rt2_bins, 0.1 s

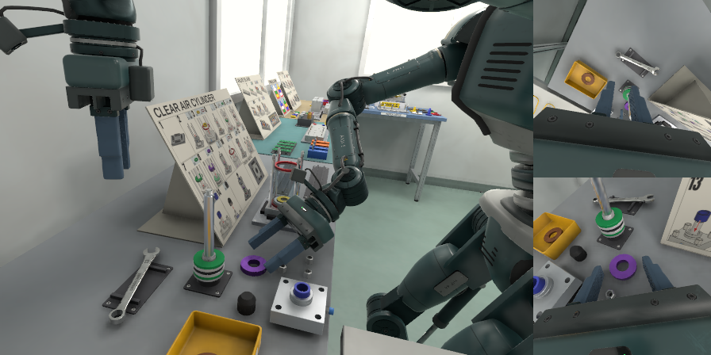R 454 141 808, 68 49 -55, 59 -81 0, 64. L 613 300 1011, 0 1 -100, 39 -92 -1, 25. Base. Camera 376 608 1143, 16 -92 -37, -98 -20 7

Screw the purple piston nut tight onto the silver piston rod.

0 131 130 126 128 128 128 106 128 128 128 128 128 128 197 128 128 128
